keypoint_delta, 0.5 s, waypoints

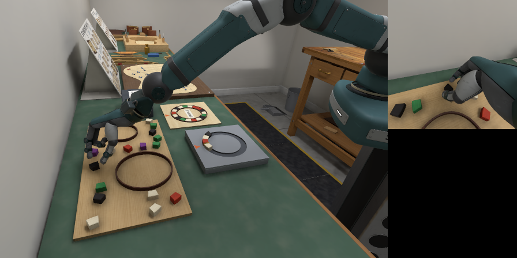R -226 378 474, -20 86 -46, -91 1 42, 16, tips 15 25 124, 15 69 125, 6 44 74. Base. Camera 429, 3 51 86, 100 -6 0

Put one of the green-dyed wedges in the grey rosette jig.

R491515501500502502500501502t500499500i500500500m500500500 B500500500
